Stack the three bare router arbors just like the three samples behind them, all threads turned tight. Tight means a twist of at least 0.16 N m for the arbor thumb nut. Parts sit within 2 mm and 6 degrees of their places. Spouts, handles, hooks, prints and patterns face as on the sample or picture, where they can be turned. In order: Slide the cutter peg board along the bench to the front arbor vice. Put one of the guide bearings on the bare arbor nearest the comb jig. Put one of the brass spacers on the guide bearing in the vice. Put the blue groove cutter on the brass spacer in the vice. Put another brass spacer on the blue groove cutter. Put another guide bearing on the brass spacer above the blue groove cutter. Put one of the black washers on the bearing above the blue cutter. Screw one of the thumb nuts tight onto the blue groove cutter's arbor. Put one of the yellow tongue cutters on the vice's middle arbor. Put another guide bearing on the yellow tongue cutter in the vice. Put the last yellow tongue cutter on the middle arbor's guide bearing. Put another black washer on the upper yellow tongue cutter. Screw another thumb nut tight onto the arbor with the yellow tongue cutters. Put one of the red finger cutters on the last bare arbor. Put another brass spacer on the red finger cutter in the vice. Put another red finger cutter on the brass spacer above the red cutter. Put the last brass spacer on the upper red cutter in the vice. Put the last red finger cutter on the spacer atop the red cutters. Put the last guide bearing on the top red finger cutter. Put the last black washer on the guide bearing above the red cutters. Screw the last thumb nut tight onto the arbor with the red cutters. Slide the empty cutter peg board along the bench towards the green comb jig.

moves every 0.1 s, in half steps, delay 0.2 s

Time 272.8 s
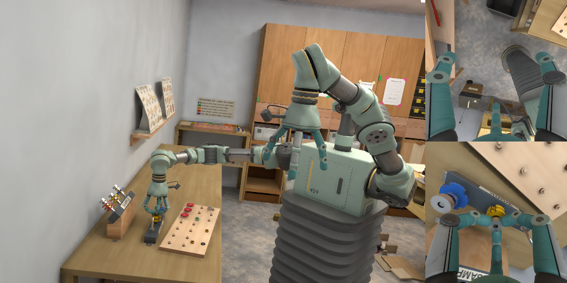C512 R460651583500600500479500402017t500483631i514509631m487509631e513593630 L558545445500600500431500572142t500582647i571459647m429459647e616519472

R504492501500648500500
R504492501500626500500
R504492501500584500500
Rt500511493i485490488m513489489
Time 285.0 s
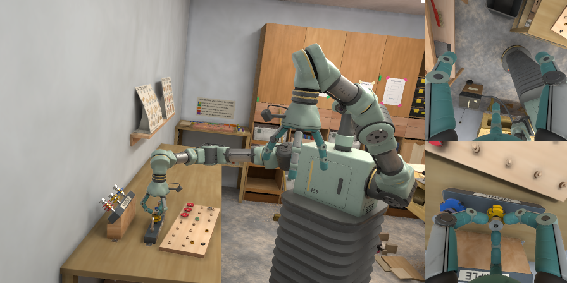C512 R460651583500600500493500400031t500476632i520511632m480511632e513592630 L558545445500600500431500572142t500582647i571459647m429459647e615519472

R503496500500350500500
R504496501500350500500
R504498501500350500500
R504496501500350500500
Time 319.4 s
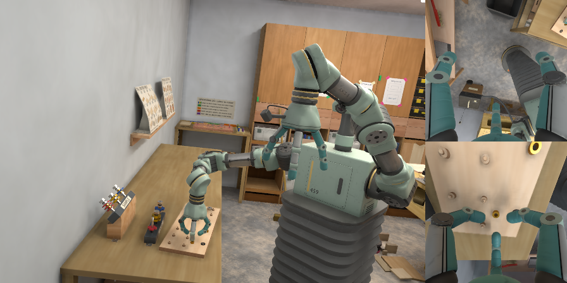C512 R501660555500600500585500447041t500471632i524514632m476514632e512601624 L558545445500600500431500572142t500582647i571459647m429459647e615519472

hold
R501502501500498500500t500506500i493496500m507496500
R501510501i492495500m508495500
R501520501i496498500m504498500
R501526501t500503500i496498500m504498500
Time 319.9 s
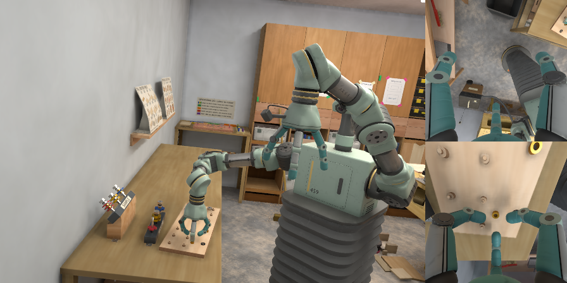C512 R501660555500600500585500447032t500475632i520511632m480512632e512601624 L558545445500600500431500572142t500582647i571459647m429459647e615519472

R503526500t500502500
R503524500499500501500t500503500m502498500
R503518500t500501500i500500501m500499500
R503514500t500501499i498499499m502498499
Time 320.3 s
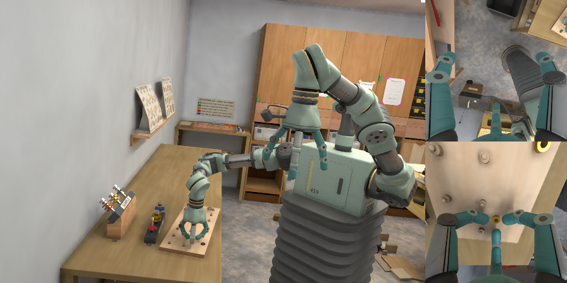C512 R501665555500600500585500447024t500479632i517510632m483510632e513603624 L558545445500600500431500572142t500582647i571459647m429459647e615519472

R503508500t500502500i499500500m501500500
R503506500t500501499i497499498m502499499
Rt500501500i498499499
R503500500i499499500m501500500
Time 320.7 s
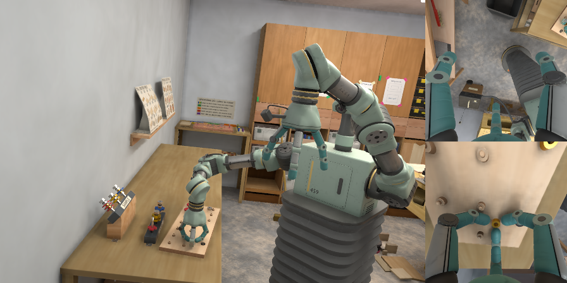C512 R501667555500600500585500447021t500481632i515509632m484509632e513604624 L558545445500600500431500572142t500582647i571459647m429459647e615519472

Rt500501500i499499500m501499500
hold
Rm501499500
Rt500501500
Rt500502500i498499499m502499499
Rt500505498i493496496m507496496
Rt500509495i488493492m512493492
Rt500511494i487492491m513493491
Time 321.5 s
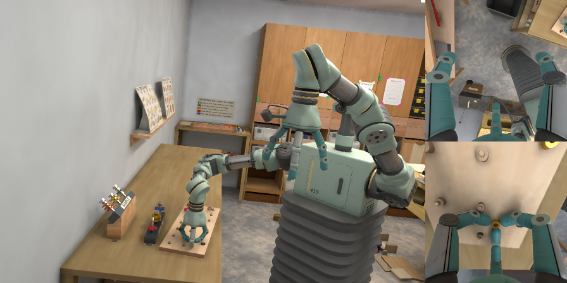C512 R501667555500600500585500447014t500483631i512507630m488507631e513604624 L558545445500600500431500572142t500582647i571459647m429459647e615519472

hold
R503486500m512493492
R503472500
R501442501500506500500i488493491
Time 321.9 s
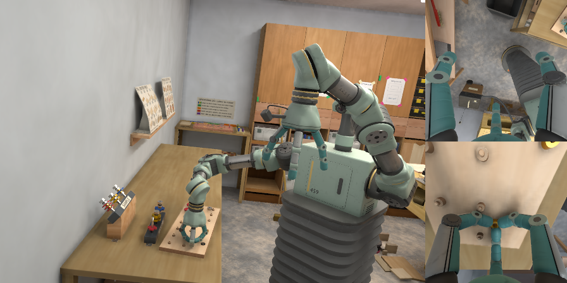C512 R501667555500600500585500447010t500485631i510506630m490506630e513604624 L558545445500600500431500572142t500582647i571459647m429459647e615519472

R497414503500512500500
R482390505500522500500
R462380509500530500500
R431392514500536500500
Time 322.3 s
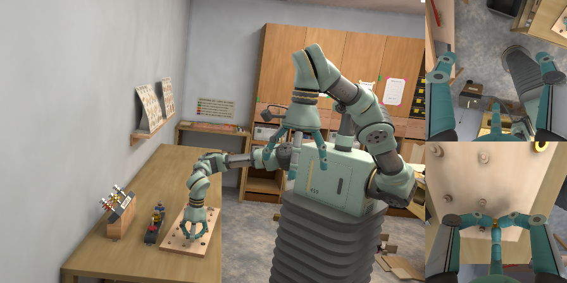C512 R501659555500600500583500445010t500485631i510506630m490506631e512600625 L558545445500600500431500572142t500582647i571459647m429459647e615519472

R405416517500540500500
R379446521500540500500
R367470524500540500500
R361486527500540500500
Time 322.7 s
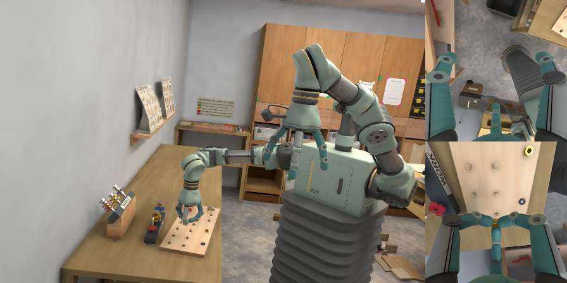C512 R487642557500600500569500428010t500485631i510506630m490506631e510593624 L558545445500600500431500572142t500582647i571459647m429459647e615519472

R365496525500538500500
R387500522501532501500
R413504517500524503500
R448504510
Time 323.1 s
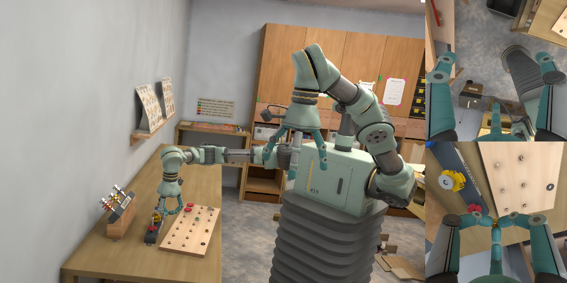C512 R468641561501600500555499416010t500485631i510506630m490506631e508591618 L558545445500600500431500572142t500582647i571459647m429459647e615519472

R476502506
Ri488494491m511492490
hold
hold
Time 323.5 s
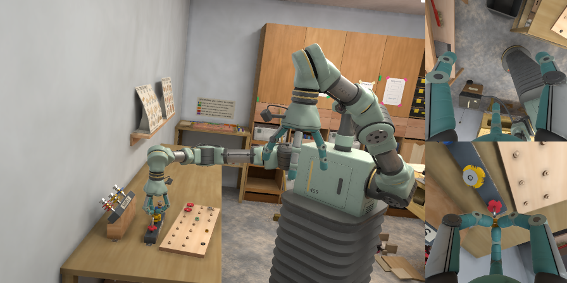C512 R459642563500600500548500412010t500485631i510506630m490506631e507590615 L558545445500600500431500572142t500582647i571459647m429459647e615519472

hold
R503500500
R504506498
R504510498
R504512498
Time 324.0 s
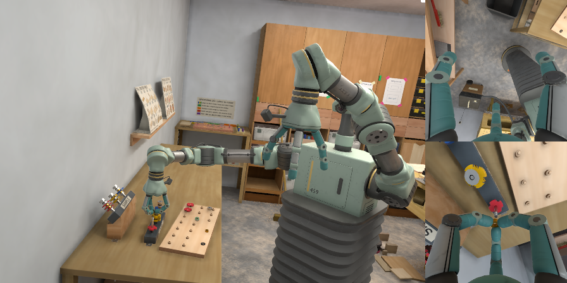C512 R459642563500600500548500412010t500485631i510506630m490506631e507591615 L558545445500600500431500572142t500582647i571459647m429459647e615519472

R504512498
R504512498
R504512498
R504512498
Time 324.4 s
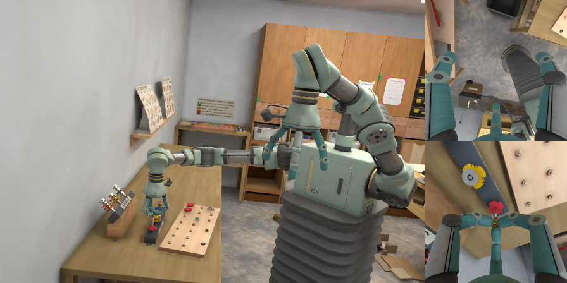C512 R459645563500600500548500412010t500485631i510506630m490506631e507592615 L558545445500600500431500572142t500582647i571459647m429459647e615519472

R504512498
R506512500
R503512500
R503514500
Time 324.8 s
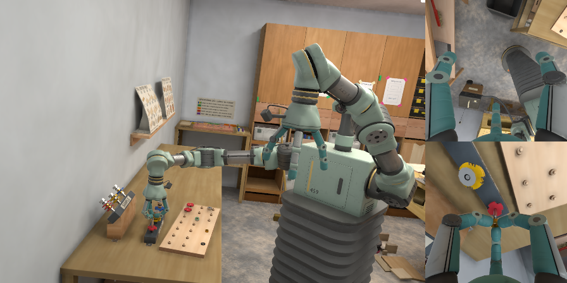C512 R459647562500600500548500412010t500485631i510506630m490506631e508593615 L558545445500600500431500572142t500582647i571459647m429459647e615519472

R503512500
R503512500
R503512500
R503512500
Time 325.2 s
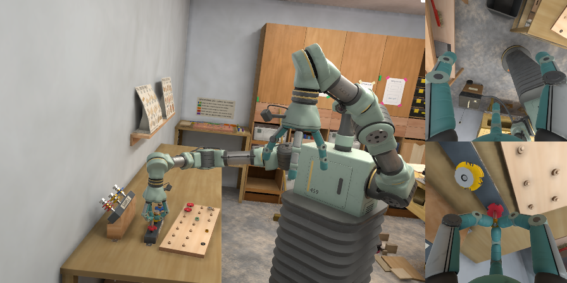C512 R459650562500600500548500412010t500485631i510506630m490506631e508594615 L558545445500600500431500572142t500582647i571459647m429459647e615519472

R503514500
R503514500
R503514500
R503514500
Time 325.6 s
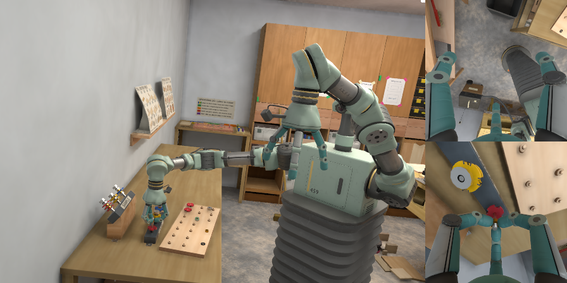C512 R459652562500600500548500412010t500485631i510506630m490506631e508596614 L558545445500600500431500572142t500582647i571459647m429459647e615519472

R503512500
R503512500
R503512500
R503512500m511491490
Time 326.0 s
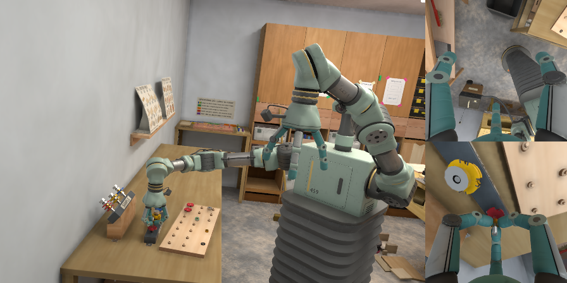C512 R459655562500600500548500412010t500485631i510506630m490506631e508597614 L558545445500600500431500572142t500582647i571459647m429459647e615519472

R503512500
R503512500
R503508500
hold
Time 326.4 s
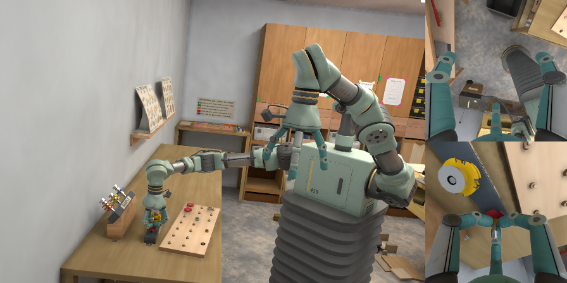C512 R459657562500600500548500412010t500485631i510506630m490506631e509598614 L558545445500600500431500572142t500582647i571459647m429459647e615519472

hold
hold
Rt500507496i491496494m508493493
Rt500503499i497498498m503497498
Rt500499500i501500500m499500500
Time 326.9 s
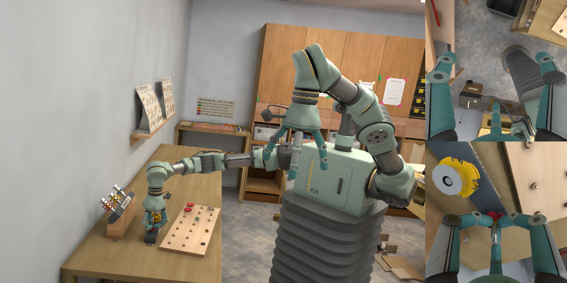C512 R459658562500600500548500412010t500485631i510506630m490506631e509599614 L558545445500600500431500572142t500582647i571459647m429459647e615519472

Rt500498500i502501500m498501500
Rt500496500i503502500m497502500
Rt500496500i504502500m496502500
Rt500487500i512507501m488507501
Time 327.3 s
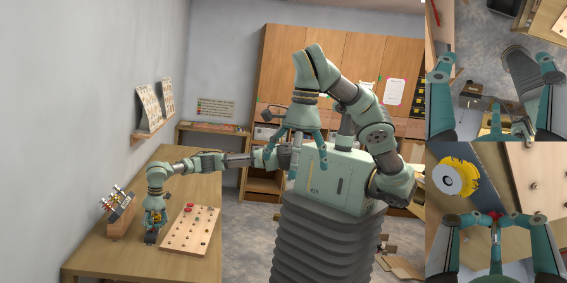C512 R459658562500600500548500412013t500483632i512507631m489506631e509599614 L558545445500600500431500572142t500582647i571459647m429459647e615519472

Rt500486501i512507501m488507501
Rt500486502i510506502m490506502
hold
R504494501t500500501m497502501
